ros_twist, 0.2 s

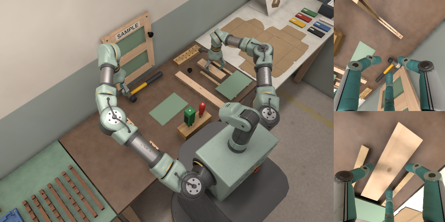R 555 -473 28, 0 0 -100, 7 -100 0, 81, tips 0 -49 147, 42 25 147, -42 24 147. L 595 155 283, 0 0 -100, 34 94 0, 43, tips 0 30 146, 26 -15 146, -25 -14 146. Base. Camera -126 426 1233, 43 -32 -84, -64 -77 -3

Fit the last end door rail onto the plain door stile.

right_twist: {linear: {x: 0.000, y: 0.002, z: -0.019}, angular: {x: 0.00, y: 0.02, z: 0.01}}
right_gripper: {position: 0.060}
right_thumb: {thumb_x: 0.000, thumb_y: 0.037, thumb_z: -0.002}
right_index: {index_x: -0.037, index_y: -0.023, index_z: -0.002}
right_middle: {middle_x: 0.037, middle_y: -0.023, middle_z: -0.003}
left_twist: {linear: {x: 0.000, y: 0.000, z: 0.000}, angular: {x: 0.00, y: 0.00, z: 0.00}}
left_gripper: {position: 0.044}
left_thumb: {thumb_x: 0.000, thumb_y: 0.000, thumb_z: 0.000}
left_index: {index_x: 0.000, index_y: 0.000, index_z: 0.000}
left_middle: {middle_x: 0.000, middle_y: 0.000, middle_z: 0.000}
cmd_vel: {linear: {x: 0.000, y: 0.000}, angular: {z: 0.00}}
